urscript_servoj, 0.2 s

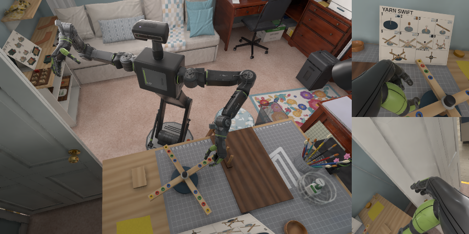R joints 82 86 -21 112 -77 85 -89, 370 -335 1387, 40 77 -49, 84 -52 -13, 96, tips 15 -12 123, 21 106 124, 4 106 125, -13 107 122, -28 104 102. L joints 68 107 -82 120 48 -29 107, 430 471 1046, 53 -43 -73, -63 -77 -1, 16, tips 15 -25 124, 15 -68 125, 6 -44 74, -10 -40 66, -21 -39 59. Torso joints 464. Base. Camera 854 493 1970, -54 -26 -80, -39 92 -3
servoj([1.4340, 1.5027, -0.3625, 1.9560, -1.3419, 1.4849, -1.5577]) # right
rq_move(0) # right
set_thumb([0.015, -0.012, 0.123]) # right
set_index([0.021, 0.106, 0.124]) # right
set_middle([0.004, 0.106, 0.125]) # right
set_ring([-0.013, 0.107, 0.122]) # right
set_little([-0.028, 0.104, 0.102]) # right
servoj([1.1852, 1.8707, -1.4339, 2.1014, 0.8435, -0.5033, 1.8713]) # left
rq_move(213) # left
set_thumb([0.015, -0.025, 0.124]) # left
set_index([0.015, -0.068, 0.125]) # left
set_middle([0.006, -0.044, 0.074]) # left
set_ring([-0.010, -0.040, 0.066]) # left
set_little([-0.021, -0.039, 0.059]) # left
set_torso([0.464])
set_base([0.000, 0.000, 0.0000])

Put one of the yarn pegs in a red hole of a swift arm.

servoj([1.4355, 1.4995, -0.3618, 1.9551, -1.3441, 1.4883, -1.5567]) # right
servoj([1.1794, 2.0515, -1.5056, 2.1660, 0.8702, -0.3738, 1.8266]) # left
rq_move(240) # left
set_thumb([0.016, -0.031, 0.123]) # left
set_index([0.016, -0.063, 0.123]) # left
set_middle([0.006, -0.044, 0.072]) # left
set_ring([-0.010, -0.040, 0.064]) # left
set_little([-0.021, -0.039, 0.058]) # left
set_base([0.000, 0.000, -0.0001])
